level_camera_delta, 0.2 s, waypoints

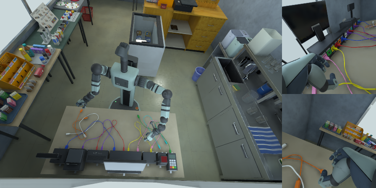R -461 1202 592, -12 91 -40, -96 0 28, 22, tips 13 15 90, 13 63 92, 5 37 62, -8 34 55. L 186 1229 334, -41 89 20, 45 1 89, 12, tips 14 -22 90, 15 -57 91, 5 -37 62, -8 -34 56. Base. Camera 1336, 10 83 55, 99 -12 0

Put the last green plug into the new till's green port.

R500500500500500500501t500500500i500500500m500500500r500500499 L469498507500530501500t500500500i500500500m500500500r500500499 B500500500
